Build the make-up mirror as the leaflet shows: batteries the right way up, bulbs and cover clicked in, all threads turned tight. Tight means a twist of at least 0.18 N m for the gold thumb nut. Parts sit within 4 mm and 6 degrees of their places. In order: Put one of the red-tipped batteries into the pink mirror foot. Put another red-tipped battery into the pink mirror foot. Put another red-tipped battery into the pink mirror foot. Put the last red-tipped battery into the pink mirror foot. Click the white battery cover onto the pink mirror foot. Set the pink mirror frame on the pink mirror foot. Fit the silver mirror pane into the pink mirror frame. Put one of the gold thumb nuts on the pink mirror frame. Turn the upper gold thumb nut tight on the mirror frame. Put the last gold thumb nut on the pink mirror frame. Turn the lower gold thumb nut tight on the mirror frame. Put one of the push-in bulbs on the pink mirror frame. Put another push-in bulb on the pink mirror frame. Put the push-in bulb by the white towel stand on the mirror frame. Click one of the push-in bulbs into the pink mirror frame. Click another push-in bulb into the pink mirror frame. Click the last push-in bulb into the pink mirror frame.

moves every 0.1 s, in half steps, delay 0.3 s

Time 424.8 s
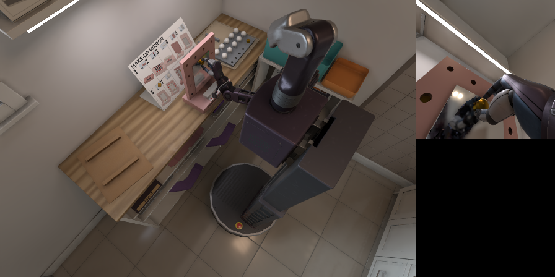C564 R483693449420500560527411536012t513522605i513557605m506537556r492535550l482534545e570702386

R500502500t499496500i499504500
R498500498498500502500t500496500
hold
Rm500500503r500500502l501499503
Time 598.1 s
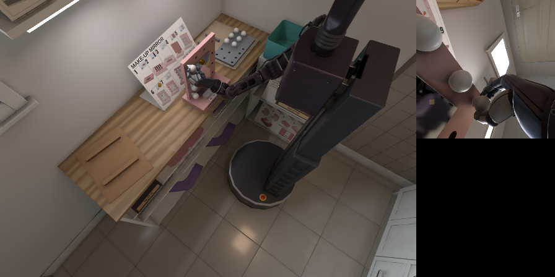C564 R472682429450452572426482436027t514519604i520558606m506559605r491536547l482535542e571699442

Rt501521494
hold
hold
R496500502500500498500t501511498i499494499m500495499
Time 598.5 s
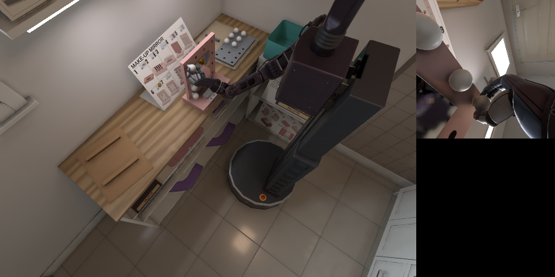C564 R471681429450452572425482436027t514519604i520558606m506559605r491536547l482535542e571699442

R492498503498498496500t501500500i500500501m500499500
R494498503t501498500i500502500m500502500
Rt500496500i500504500m500504500
Rt500494500i500508499m500508500r500500501l500500501
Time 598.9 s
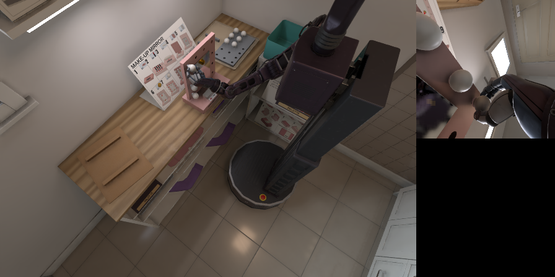C564 R471681429449452572425482436028t513518605i520559606m506559605r491536547l482535542e571698442

Rt499495500m500506500r500499504l501498504
Rt499498500i500503500m500503500r500499503l500499503
Rr500499505l501498503
Ri500499500m500499500r500499504l500499504
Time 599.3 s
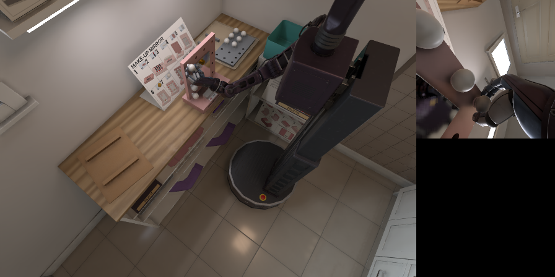C564 R470681430448453572426483435040t514513605i520565606m506565605r491536548l481535543e571698442

R502502494r500499504
R512512481r500500502
R525522468498500500500t500498500i500503500m500502500r500500501
R540530473492502499500l501500501
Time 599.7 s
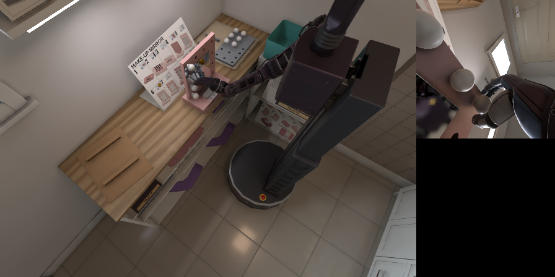C564 R470681430448453572426483435042t513512605i520566606m506566605r491534554l482532548e571698442

R551536494486506499500
R556536531476510498500
R555532565466512499500
R554530581462512499500
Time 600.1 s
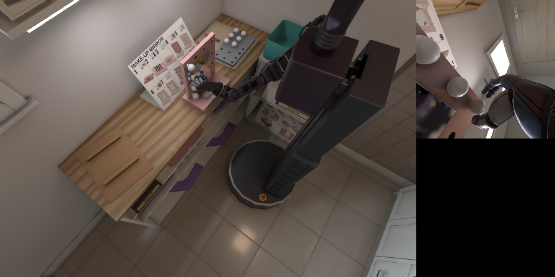C564 R477686425449457574425480437045t513511605i520568606m506568605r491534555l482532550e577701439

R555530583462512497500e556494527
R556530581464514497500e554490529
R556530581464514499500
R554530581462514499500
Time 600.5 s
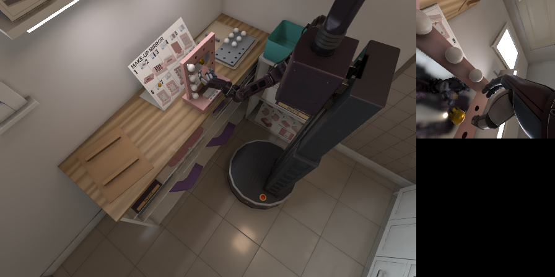C564 R489694439455477586420468449046t513510605i520569606m506568605r491534555l482532550e589701443

R552530581462514497500
R549528582464514497500
R549528588464514497500
R543528590464514497500
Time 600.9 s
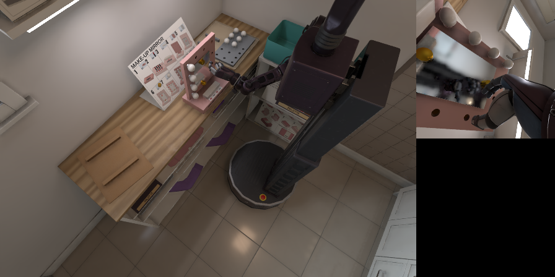C564 R501701457463503593415457468046t513510605i520569606m506568605r491534555l482532550e600698449

R538528593462514497500e531466543
R534530595462512497500e524462546
R530528599464512497500e520460544
R528528603464514497500e515460541
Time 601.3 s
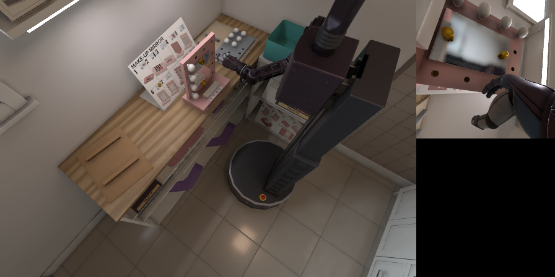C564 R511708477473529592412453489046t513510605i520569606m506568605r491534555l482532550e609692456

R528528603462514499500e511460543
R528528605462514499500e507458543
R528528605464512497500
R527528607462512497500
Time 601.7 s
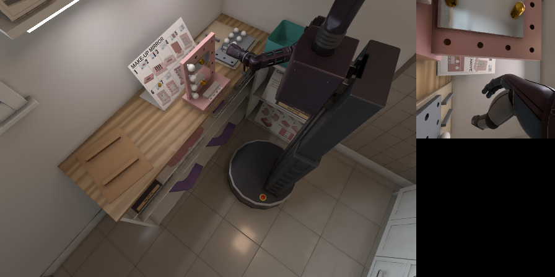C564 R518716498482553583412454510046t513510605i520569606m506568605r491534555l482532550e613683466

R528530603462512497500
R526536594466512497500
R522542580472510498500
R514544549482506499500
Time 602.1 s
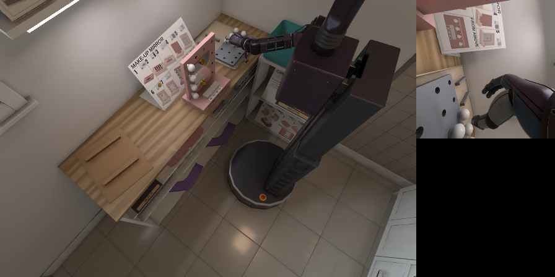C564 R525723521489574566413461530046t513510605i520569606m506568605r491534555l482532550e611675474

R506538519492504499500
R502524500
hold
hold
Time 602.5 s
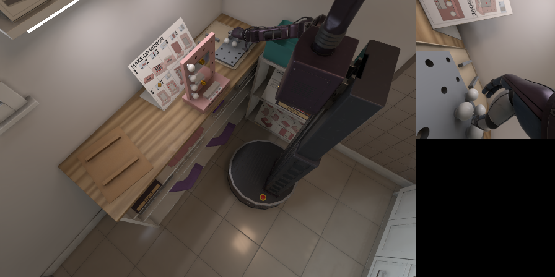C564 R529732535494585552414469541046t513510605i520569606m506568605r491534555l482532550e606674476

hold
hold
R498498498
R498496498
hold
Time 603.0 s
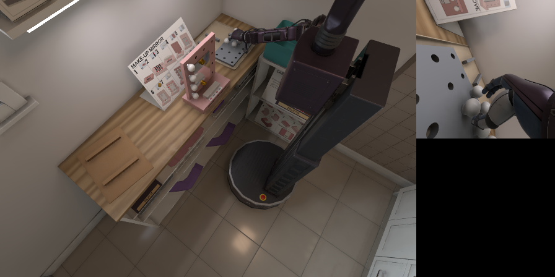C564 R529734535494585552415469542046t513510605i520569606m506568605r491534555l482532550e605675475

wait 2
R500512500
R500526498500498500500t500505500i500495500m500495500
R500528498
R500524498t500505500i500495500m500495500
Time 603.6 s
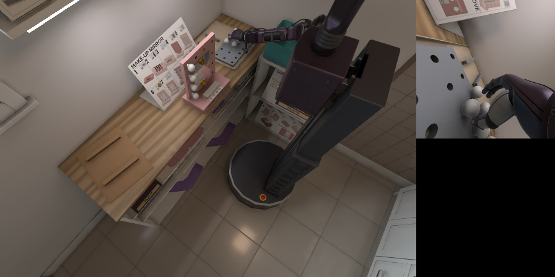C564 R529734535494585552415469542046t513510605i520569606m506568605r491534555l482532550e605675475

R500514498t500505500i500494500m500495500
Ri500494500m500495500
Rt500505500i500494500m500495500
Rt499500500i500494500m499500500
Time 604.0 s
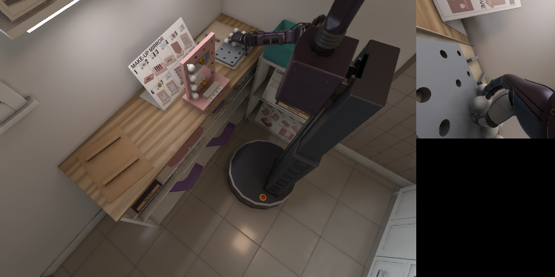C564 R529740535494585552414469541035t513515605i520563606m506563605r491534555l482532550e603679473

Rt500506499i499497499m500497499
Rt501514497i499494498m500494498r500500498l500501498
Rt502521494i499492497m500491497l501500498
Rt502516496i499493498m500493498r500500497l501500498
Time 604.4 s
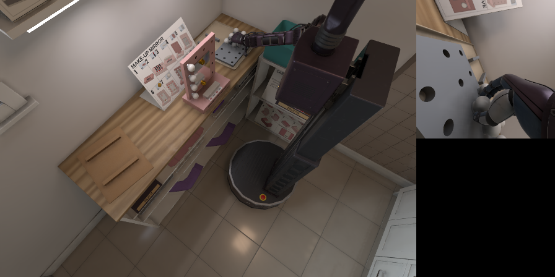C564 R529740535494585552414469541030t513516605i520558606m505560606r491534555l482532550e603679473

R500496498t501516496i499492498m499492497l501500498
R500492498r500500498
R500488498t501516496i499491498r500500498l500500498
R500484498
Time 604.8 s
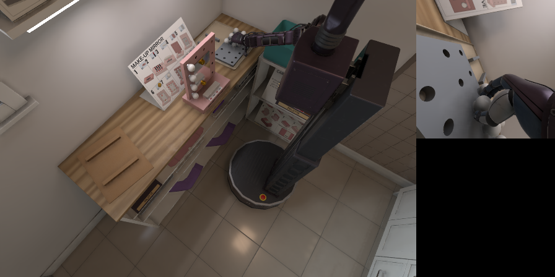C564 R529740535494585552414469541027t513519604i520558605m506559605r491534553l483533548e603679473

R500480498t501517496m500491498r500500498l500500498
R500476498r500500498
R500474498t501518495m500491497r500501498l500501498
R498482498i498490498r500501498
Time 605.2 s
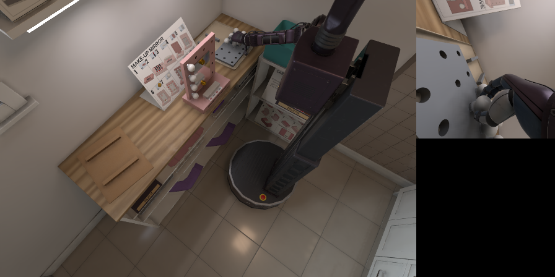C564 R529738535494585552414469541027t513519604i521558605m505559605r492534551l482533546e604677474

Rt502519495
Rm500491497r500501499l500501499
Rt502520495i499490497
R500494498r500501499
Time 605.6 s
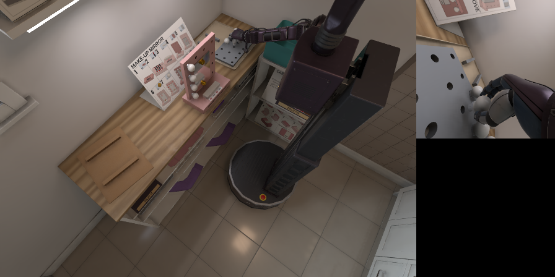C564 R529734535494585552414469541027t513519604i520558605m505558605r492534548l482534544e606674475

R498476496502500500500t501521494i499489497m500490497r500501499l500501500
R497454488504500500500e519472514
R493444463514494505500m500490496e532480505
R485446439523488510500t502522494
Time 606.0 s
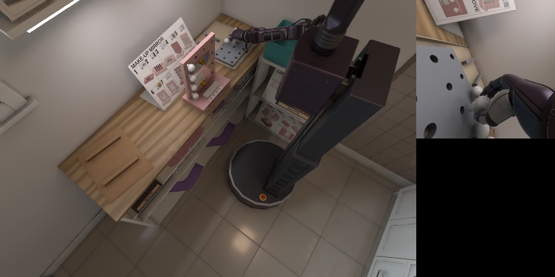C564 R529733535494585552414469541027t513518605i520557605m505558605r492535547l482534543e607673476

R480456426529484512500
R478464422531484513500
R477470418531484515500
R477472418531484515500
